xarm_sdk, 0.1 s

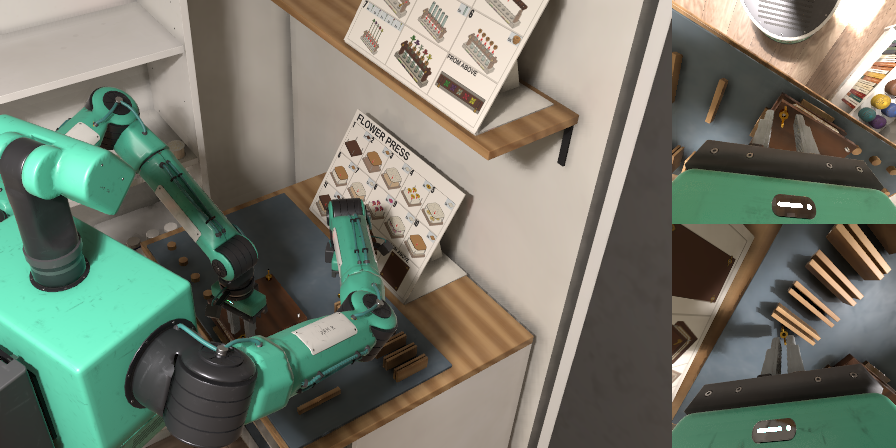R 719 -18 57, 0 0 -100, -89 -45 0, 9. L 453 59 86, 0 -2 -100, 0 100 -2, 30. Base. Camera -385 -789 1366, 62 45 -64, 59 -81 0
right.set_servo_cartesian([718.5, -17.9, 57.3, -179.9, 0.1, -63.4])
right.set_gripper_position(70)
left.set_servo_cartesian([452.9, 58.9, 85.9, -179.1, 0.0, -179.8])
left.set_gripper_position(235)
base.move(0.0, 0.0, 0.0)

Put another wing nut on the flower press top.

right.set_servo_cartesian([718.6, -18.1, 57.1, -179.9, 0.1, -63.5])
right.set_gripper_position(73)
left.set_servo_cartesian([453.1, 59.4, 87.5, -179.3, 0.1, -180.1])
left.set_gripper_position(254)
base.move(0.1, 0.0, 0.0)
